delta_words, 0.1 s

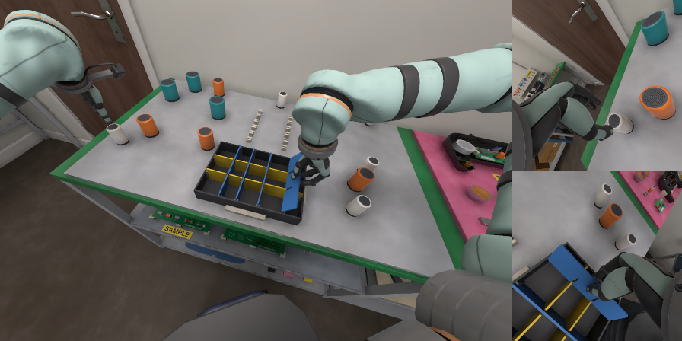R 127 330 235, -41 91 11, 89 42 -18, 0, tips 13 34 103, 18 43 106, 3 43 105. L -378 300 390, 0 100 0, 71 0 -70, 42, tips 12 -12 104, 18 -67 105, 4 -67 105. Base. Head -17 38. Camera 413, 7 80 60, 100 -8 0

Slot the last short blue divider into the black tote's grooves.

R right 6 down 6 near 2 tipnear 1 tipright 2t500526486i498478488m501490494 L right 1 open 1t500500500i500500500m500500500 B500500500
